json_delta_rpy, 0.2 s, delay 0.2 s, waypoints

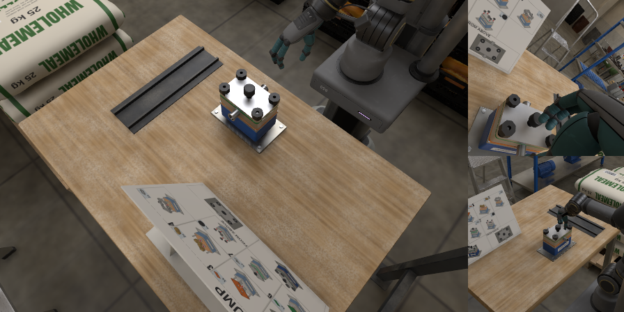R 385 -62 1085, 1 0 -100, 88 -48 1, 41, tips 12 12 104, 20 66 105, 5 66 105. Base. Camera 825 200 1603, -30 -32 -90, -70 72 -2

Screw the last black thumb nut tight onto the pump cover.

{"arm": {"position": {"x": -27.9, "y": 0.3, "z": 25.7}, "rotation": {"roll": 0.6, "pitch": 0.3, "yaw": 0.6}, "thumb": {"thumb_x": 0.3, "thumb_y": 0.1, "thumb_z": 0.1}, "index": {"index_x": -0.1, "index_y": -0.2, "index_z": 0.0}, "middle": {"middle_x": 0.1, "middle_y": -0.3, "middle_z": -0.1}}}
